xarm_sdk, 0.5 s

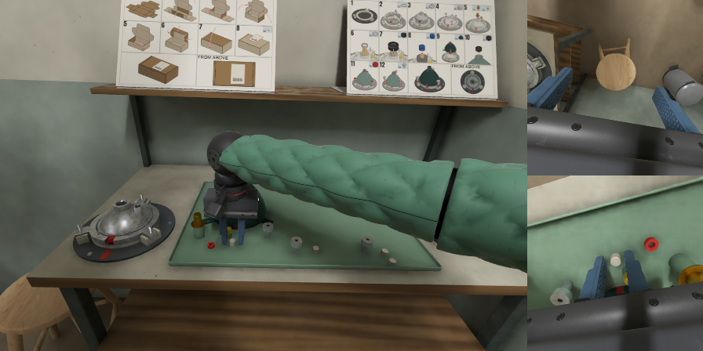R 691 -161 22, 0 0 -100, -1 100 0, 26. L 571 438 296, 0 0 -100, 0 100 0, 110. Base. Camera 256 -224 401, 90 -1 -44, 1 -100 3
right.set_servo_cartesian([691.4, -161.0, 21.7, 179.9, 0.0, -179.4])
right.set_gripper_position(199)
left.set_servo_cartesian([571.5, 438.2, 295.9, -179.9, -0.1, 179.9])
left.set_gripper_position(850)
base.move(0.0, 0.0, 0.0)

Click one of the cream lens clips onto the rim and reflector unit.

right.set_servo_cartesian([691.5, -160.5, 21.2, 179.9, 0.0, -179.4])
right.set_gripper_position(0)
left.set_servo_cartesian([571.3, 438.1, 296.0, -180.0, -0.1, 179.9])
